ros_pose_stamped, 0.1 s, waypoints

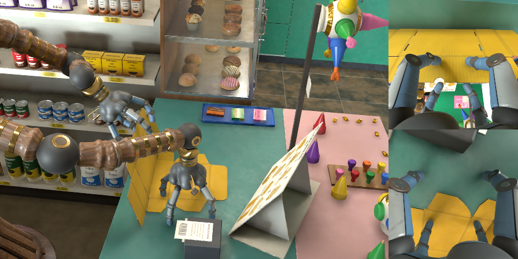R 846 -75 22, 1 -3 -100, -85 53 -2, 181, tips 0 -100 179, 100 0 179, 0 101 178, -100 0 179. L 672 110 198, 70 -2 -71, -48 72 -50, 85, tips 0 53 179, 53 1 179, 0 -52 179, -52 0 179. Base. Camera 868 -1265 1140, -1 83 -56, 100 3 3
right_pose: {position: {x: 0.8456, y: -0.0745, z: 0.0216}, orientation: {x: 0.487, y: -0.873, z: 0.014, w: 0.004}}
right_gripper: {position: 0.1810}
right_thumb: {thumb_x: 0.0000, thumb_y: -0.1000, thumb_z: 0.1792}
right_index: {index_x: 0.1002, index_y: -0.0004, index_z: 0.1792}
right_middle: {middle_x: 0.0005, middle_y: 0.1007, middle_z: 0.1783}
right_ring: {ring_x: -0.0997, ring_y: -0.0001, ring_z: 0.1789}
left_pose: {position: {x: 0.6722, y: 0.1096, z: 0.1975}, orientation: {x: -0.342, y: 0.860, z: -0.152, w: 0.347}}
left_gripper: {position: 0.0852}
left_thumb: {thumb_x: 0.0000, thumb_y: 0.0525, thumb_z: 0.1787}
left_index: {index_x: 0.0531, index_y: 0.0008, index_z: 0.1789}
left_middle: {middle_x: 0.0000, middle_y: -0.0523, middle_z: 0.1791}
left_ring: {ring_x: -0.0523, ring_y: 0.0000, ring_z: 0.1791}
base: {forward: 0.0000, left: 0.0000, turn_left: 0.000}

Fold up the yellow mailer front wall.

right_pose: {position: {x: 0.8440, y: -0.0743, z: 0.0108}, orientation: {x: 0.485, y: -0.873, z: 0.042, w: 0.003}}
right_gripper: {position: 0.1663}
right_thumb: {thumb_x: 0.0000, thumb_y: -0.0998, thumb_z: 0.1792}
right_index: {index_x: 0.1007, index_y: -0.0004, index_z: 0.1788}
right_middle: {middle_x: -0.0026, middle_y: 0.0959, middle_z: 0.1802}
right_ring: {ring_x: -0.0996, ring_y: 0.0016, ring_z: 0.1791}
left_pose: {position: {x: 0.7648, y: 0.1072, z: 0.2047}, orientation: {x: -0.343, y: 0.863, z: -0.149, w: 0.339}}
left_gripper: {position: 0.0842}
left_index: {index_x: 0.0513, index_y: -0.0003, index_z: 0.1783}
left_middle: {middle_x: 0.0000, middle_y: -0.0526, middle_z: 0.1792}
left_ring: {ring_x: -0.0526, ring_y: 0.0000, ring_z: 0.1792}
base: {forward: -0.0004, left: 0.0001, turn_left: 0.001}
